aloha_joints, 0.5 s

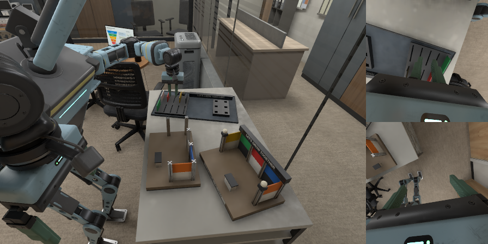R joints 159 67 -94 111 -60 115 -130, 378 -353 394, 0 1 -100, 0 -100 -1, 110. L joints 113 74 -82 111 91 -94 -51, 447 398 155, -1 -1 -100, -100 -3 1, 23. Torso joints 398. Base. Camera 577 -501 699, -6 77 -63, 100 9 1
[1.973, 1.284, -1.437, 1.945, 1.581, -1.635, -0.886, 0.21, 2.784, 1.165, -1.633, 1.930, -1.048, 2.016, -2.263, 1.00, 0.398, 0.000, 0.000, 0.000]

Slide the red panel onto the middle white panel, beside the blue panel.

[1.858, 1.527, -1.441, 1.863, 1.549, -1.512, -1.264, 0.21, 2.784, 1.165, -1.634, 1.930, -1.048, 2.016, -2.263, 1.00, 0.398, 0.000, 0.000, 0.000]
